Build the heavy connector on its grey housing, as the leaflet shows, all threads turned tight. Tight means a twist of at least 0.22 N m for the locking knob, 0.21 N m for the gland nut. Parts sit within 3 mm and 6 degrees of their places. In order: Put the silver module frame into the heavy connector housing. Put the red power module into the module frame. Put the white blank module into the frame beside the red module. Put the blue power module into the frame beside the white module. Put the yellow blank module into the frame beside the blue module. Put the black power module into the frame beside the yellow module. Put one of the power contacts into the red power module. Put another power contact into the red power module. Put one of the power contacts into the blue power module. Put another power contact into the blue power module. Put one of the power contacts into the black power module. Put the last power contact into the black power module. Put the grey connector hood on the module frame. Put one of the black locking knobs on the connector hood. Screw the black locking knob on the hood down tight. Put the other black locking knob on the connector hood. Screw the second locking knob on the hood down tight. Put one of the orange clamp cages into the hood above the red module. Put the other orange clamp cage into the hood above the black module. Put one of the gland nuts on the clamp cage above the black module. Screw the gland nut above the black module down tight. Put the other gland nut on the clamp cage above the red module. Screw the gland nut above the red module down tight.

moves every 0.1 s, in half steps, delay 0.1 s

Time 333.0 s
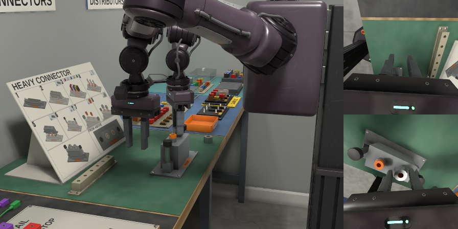C515 R508594544500600500476500597037e524500611 L482587490500600500407500536031e500497421

R503498501500408500500
R503500501500392500500e503478492
R503500501500390500500
R503500501500392500500
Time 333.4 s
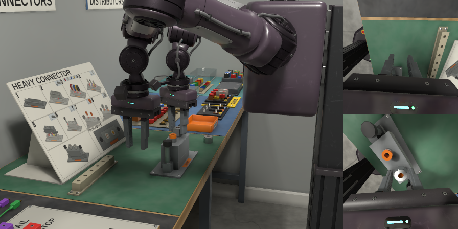C515 R508594544500600500421500562037e525496610 L482587490500600500407500536031e500497421

R503498501498392501500e506478489
R503498501500390500500
R503498501500390500500
R503500501500392500500e505480490
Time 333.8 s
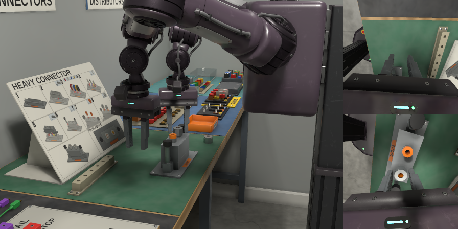C515 R508594544500600500401500483037e526491608 L482587490500600500407500536031e500497421

R503500501500392500500
R503498503500392500500e508474486
R503498501498390501500
R503498501498392501500
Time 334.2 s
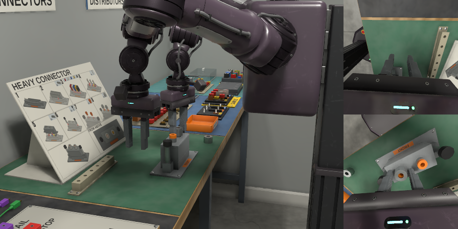C515 R508594544500600500455500411037e528485605 L482587490500600500407500536031e500497421

R503498501500392500500e508476482
R503500501500390500500
R503500501500390500500
R503498501500392500500e508476482
